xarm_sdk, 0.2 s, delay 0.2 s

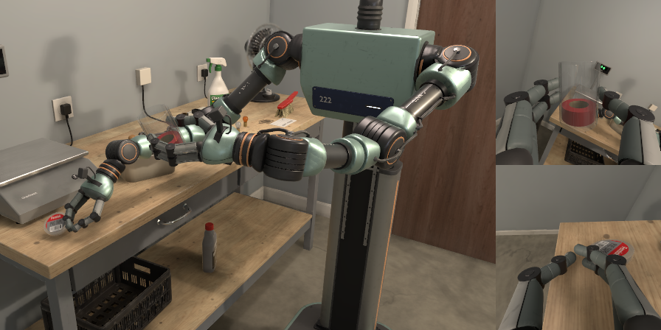R 684 -498 936, 81 3 -59, 4 -100 0, 2, tips 0 -12 142, 12 2 145, -12 13 145. L 710 -155 1258, 21 -98 6, -92 -17 35, 50, tips 0 35 145, 12 -33 146, -12 -32 146. Camera 1330 404 1535, -79 -48 -38, -53 85 2
right.set_servo_cartesian([683.6, -498.1, 936.4, 179.9, -54.0, 2.3])
right.set_gripper_position(14)
right.move_thumb(0.0, -11.8, 142.0)
right.move_index(11.5, 1.9, 145.0)
right.move_middle(-11.5, 12.8, 145.0)
left.set_servo_cartesian([709.9, -155.0, 1258.3, 79.9, -69.2, 21.6])
left.set_gripper_position(338)
left.move_thumb(0.0, 34.9, 144.8)
left.move_index(11.5, -32.7, 146.3)
left.move_middle(-11.5, -32.1, 146.3)

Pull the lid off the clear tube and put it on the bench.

right.set_servo_cartesian([665.1, -488.6, 927.6, 179.9, -54.0, 2.3])
right.set_gripper_position(669)
right.move_thumb(0.0, -53.8, 145.0)
right.move_index(11.5, 66.0, 142.3)
right.move_middle(-11.5, 64.0, 143.8)
left.set_servo_cartesian([709.9, -155.0, 1258.5, 79.8, -69.2, 21.6])
left.set_gripper_position(237)
left.move_thumb(0.0, 3.1, 134.0)
left.move_index(11.5, -6.8, 138.4)
left.move_middle(-11.5, -5.9, 138.4)
